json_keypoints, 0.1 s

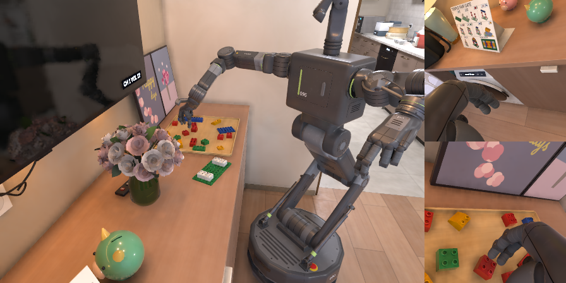R 398 -524 93, 0 0 -100, 6 -100 0, 44, tips 15 17 125, 24 77 125, 6 77 126, -10 40 66, -22 39 60. L 359 419 328, 0 0 -100, -100 0 0, 77, tips 15 0 124, 24 -93 126, 6 -93 125, -10 -40 66, -21 -39 60. Base. Camera 983 671 692, -47 -75 -47, -84 54 0
{"right": {"points": [397.8, -524.3, 213.2, 395.6, -491.8, 93.3, 399.5, -556.1, 93.1], "thumb": [15.0, 17.3, 124.5], "index": [23.8, 76.7, 125.2], "middle": [6.1, 76.7, 125.6], "ring": [-9.8, 40.0, 66.2], "little": [-21.5, 39.2, 59.8]}, "left": {"points": [358.5, 419.2, 447.9, 310.0, 418.7, 327.8, 407.5, 418.8, 328.0], "thumb": [15.1, -0.4, 124.4], "index": [24.0, -92.6, 125.6], "middle": [6.4, -93.1, 125.4], "ring": [-9.9, -40.1, 66.1], "little": [-21.5, -39.5, 59.6]}, "base": [0.0, 0.0, 0.000]}

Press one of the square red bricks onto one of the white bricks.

{"right": {"points": [386.1, -563.3, 198.7, 385.6, -530.5, 78.8, 386.1, -595.3, 78.6], "thumb": [15.2, 17.0, 124.6], "index": [23.7, 77.1, 125.9], "middle": [6.1, 76.9, 125.7], "ring": [-9.4, 40.0, 65.9], "little": [-21.2, 39.7, 59.5]}, "left": {"points": [358.6, 419.3, 448.1, 310.2, 418.7, 328.0, 407.4, 418.8, 328.2], "thumb": [15.2, 0.0, 124.5], "index": [24.2, -93.2, 125.6], "middle": [6.4, -93.3, 125.4], "ring": [-9.9, -40.2, 65.4], "little": [-21.0, -39.5, 59.3]}}
